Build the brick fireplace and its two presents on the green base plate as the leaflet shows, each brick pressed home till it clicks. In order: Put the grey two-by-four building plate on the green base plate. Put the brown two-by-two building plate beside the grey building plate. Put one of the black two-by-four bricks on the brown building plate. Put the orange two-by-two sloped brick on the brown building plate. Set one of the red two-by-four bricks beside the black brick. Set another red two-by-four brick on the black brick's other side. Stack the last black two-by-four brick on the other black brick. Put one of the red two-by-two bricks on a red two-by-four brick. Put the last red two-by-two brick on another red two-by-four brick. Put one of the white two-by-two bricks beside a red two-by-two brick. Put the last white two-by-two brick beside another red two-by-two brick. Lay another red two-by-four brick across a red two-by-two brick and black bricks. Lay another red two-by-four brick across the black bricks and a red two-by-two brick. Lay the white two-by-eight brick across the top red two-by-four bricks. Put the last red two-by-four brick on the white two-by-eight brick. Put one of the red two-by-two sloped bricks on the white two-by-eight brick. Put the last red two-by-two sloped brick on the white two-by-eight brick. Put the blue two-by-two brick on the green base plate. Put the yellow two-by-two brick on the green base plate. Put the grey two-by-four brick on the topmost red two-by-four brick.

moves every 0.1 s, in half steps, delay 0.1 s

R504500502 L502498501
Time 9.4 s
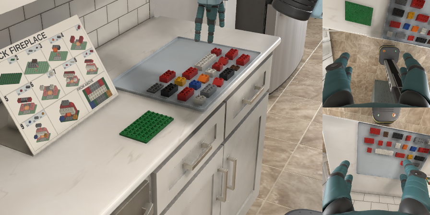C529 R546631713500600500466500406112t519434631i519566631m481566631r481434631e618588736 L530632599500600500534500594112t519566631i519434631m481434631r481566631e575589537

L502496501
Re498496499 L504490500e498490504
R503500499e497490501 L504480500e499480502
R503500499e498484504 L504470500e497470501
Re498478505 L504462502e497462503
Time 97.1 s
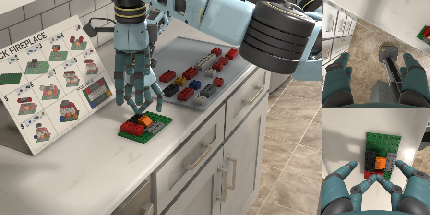C529 R482687591498600499591501459082t518451631i519549631m481505631r481495631e531601642 L483616481500600500508500600112t519566631i519434631m481434631r481566631e541573433

R594490634502456496500e601478602
R595494636502452496500e615484595
R595498636499450497500e627488585
R595500636499448497500
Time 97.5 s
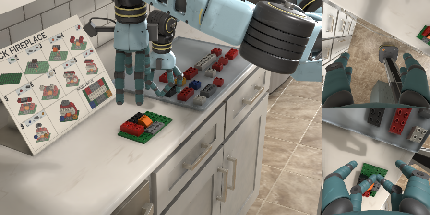C529 R497685614499600500599501483082t518451631i519549631m481505631r481495631e548596661 L483616481501600500508500600112t519566631i519434631m481434631r481566631e541574433

R596500634501446498500
R595500636503444499500
R596500634503444499500
R594502634501444498500
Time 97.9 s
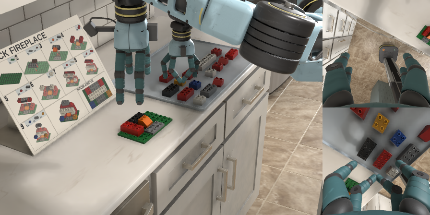C529 R513685637499600499599501515082t518451631i519549631m481505631r481495631e573596672 L483615481500600500508500600112t519566631i519434631m481434631r481566631e541574433

R594502634501444498500
R595502636503444499500
R595500636503446499500e613510482
R595500636503448499500
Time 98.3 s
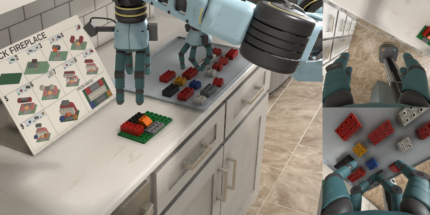C529 R528685659499600498589501546082t518451631i519549631m481505631r481495631e597597673 L483615481500600500508500600112t519566631i519434631m481434631r481566631e541574433

R594500634503450499500
R594502634503452499500
R594502634503454499500e553504480
R593504631503458499500e538508484
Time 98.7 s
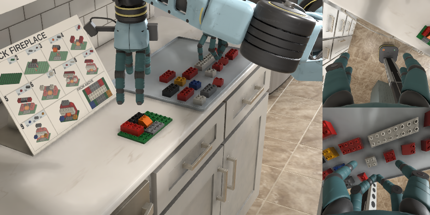C529 R544685682500600499571501570082t518451631i519549631m481505631r481495631e612598669 L483615481500600500508500600112t519566631i519434631m481434631r481566631e541573433

R590506627502462501500
R582512615502468501500
R573516602503474499500
R558522582503482499500
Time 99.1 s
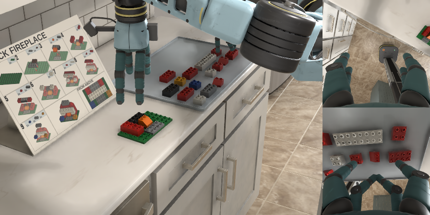C529 R559687704499600499553502585082t518451631i519549631m481505631r481495631e617599667 L483615482500600500508500600112t519566631i519434631m481434631r481566631e541573433

R543526561503488499500
R526526536e484514506
R514522517e487510505
R505514504e492506503
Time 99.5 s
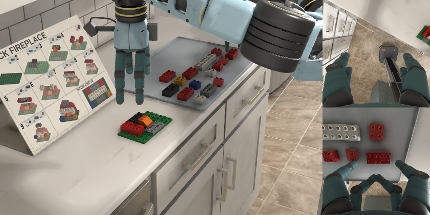C529 R567691716500600499545501589082t518451631i519549631m481505631r481495631e615600668 L483615482500600500508500600112t519566631i519434631m481434631r481566631e541573434

Re495500502
hold
hold
hold
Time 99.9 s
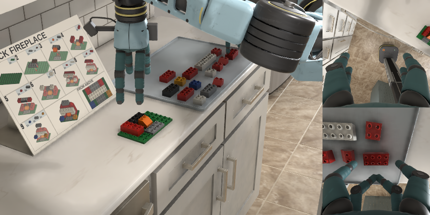C529 R568693717500600500545500589082t518451631i519549631m481505631r481495631e614600668 L483615482500600500508500600112t519566631i519434631m481434631r481566631e541573434

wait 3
R500498496
R501498494
hold
hold
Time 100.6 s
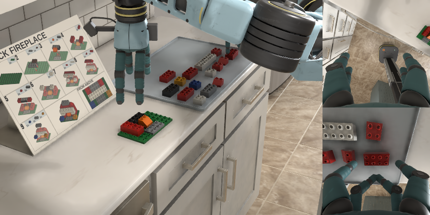C529 R567693716500600500545500589082t518451631i519549631m481505631r481495631e614600668 L483615482500600500508500600112t519566631i519434631m481434631r481566631e541573434

hold
R503512499t500506500i500495500m500477486r500523486
R503524499m500501500r500499500
R503532499t500506500i500495500r500499500
R501530498t500506500i500495500m500501500r500499500
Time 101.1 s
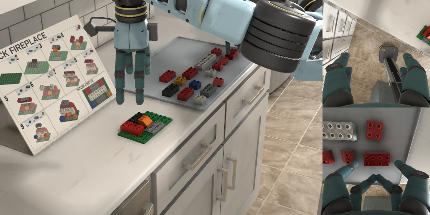C529 R568696716500600500545500589073t518456631i519546631m481506631r481494631e612601669 L483615482500600500508500600112t519566631i519434631m481434631r481566631e541573434

R501520498t500506500i500495500
Rt500506500i500495500
Rt500505500i500495500
Rt500505500i500495500
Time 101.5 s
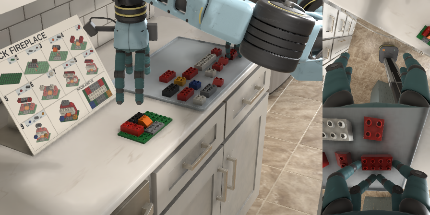C529 R567699716500600499545500589063t518462631i519541631m481507631r481493631e610601670 L483615482500600500508500600112t519566631i519434631m481434631r481566631e541573434

Rt500503500m500497498r500504498
Rt500507500i500487500m500490495r500510495
Rt500511499i500480498m500484491r500517491
Rt500512498i500479497m500483491r500517491
Rt500513498m500483491r500517491
hold
Rm500483492r500517491
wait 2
R502488496
R500474496
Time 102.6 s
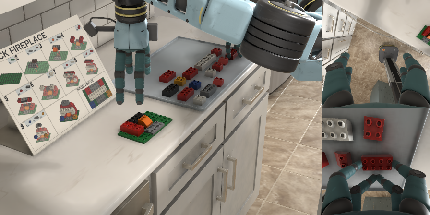C529 R567699716500600500545500589058t518465631i519539631m481505631r481495630e610601670 L483615482500600500508500600112t519566631i519434631m481434631r481566631e541573434

R493454482500496500500e528496491
R479442464500492500500
R458440433500484500500
R437446406500476500500
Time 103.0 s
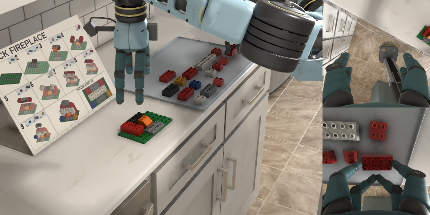C529 R565692713500600500542500591058t518465631i519539631m481505631r481495630e616599668 L483615482500600500508500600112t519566631i519434631m481434631r481566631e541573434

R422458385500466500500e508492497
R416468373498458499500
R413478370498452499500
R414484368498450499500
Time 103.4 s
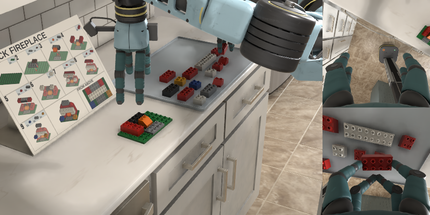C529 R552685694500600501523499597058t518465631i519539631m481505631r481495630e616598668 L483616481500600500508500600112t519566631i519434631m481434631r481566631e541573434

R412488367497446501500e443500521
R413492365497442501500e431502522
R412494367497440501500
R413496365497440501500
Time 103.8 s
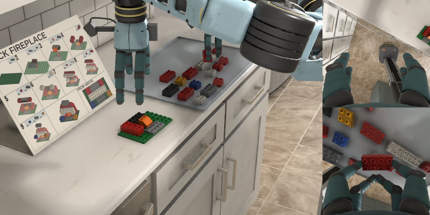C529 R539683675501600501496500600058t518465631i519539631m481505631r481495630e608597671 L483616481500600500508500600112t519566631i519434631m481434631r481566631e541573434

R413498365497438501500
R413498365497438501500
R412498367497440501500
R412498367497442501500
